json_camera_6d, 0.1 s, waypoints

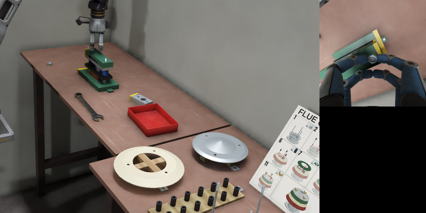R -277 -245 1902, -10 89 45, -12 -46 88, 14, tips 18 -15 130, 18 15 131, -18 7 128, -18 -7 128. Camera 1650, 10 -89 -45
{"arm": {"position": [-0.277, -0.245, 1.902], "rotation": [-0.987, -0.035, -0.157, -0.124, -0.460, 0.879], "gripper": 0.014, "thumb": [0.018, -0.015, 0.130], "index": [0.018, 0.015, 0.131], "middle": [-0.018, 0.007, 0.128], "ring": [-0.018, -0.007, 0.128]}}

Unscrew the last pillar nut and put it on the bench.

{"arm": {"position": [-0.282, -0.250, 1.913], "rotation": [-0.653, 0.282, -0.703, -0.750, -0.371, 0.548], "gripper": 0.000, "thumb": [0.019, -0.009, 0.127], "index": [0.018, 0.005, 0.126], "middle": [-0.018, 0.005, 0.127], "ring": [-0.018, -0.005, 0.126]}}
